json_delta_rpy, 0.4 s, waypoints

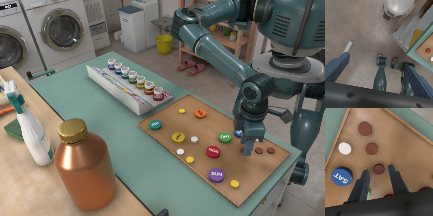R 485 -66 33, -1 1 -100, 92 38 0, 37. L 446 242 235, 0 0 -100, 0 -100 0, 110. Base. Camera 1046 -31 596, -69 -38 -62, -45 89 -5

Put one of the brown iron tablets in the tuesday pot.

{"right": {"position": {"x": 0.0, "y": -0.6, "z": -9.5}}, "base": {"forward": -0.5, "left": 0.0, "turn_left": 0.0}}
